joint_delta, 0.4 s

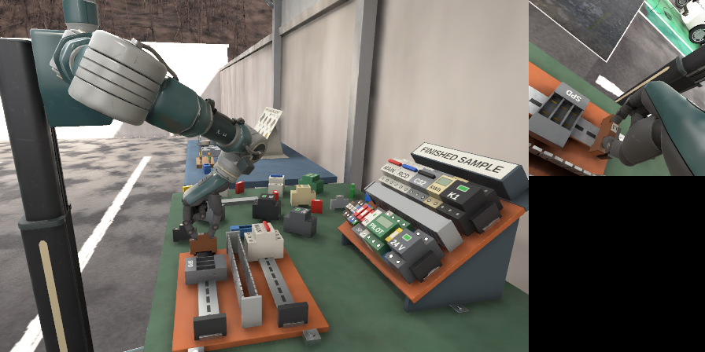R joints 60 78 -89 116 99 -93 -134, 267 -318 77, 0 0 -100, -99 16 0, 10, tips 15 30 124, 15 63 125, 6 45 63, -10 43 56, -22 42 51. Torso joints 803. Base. Camera 153 -981 390, 35 90 -27, 93 -37 0

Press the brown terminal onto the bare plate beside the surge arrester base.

R497485498494495500507490t501516495i502486495m500500500r500500500l500500500 B500500500
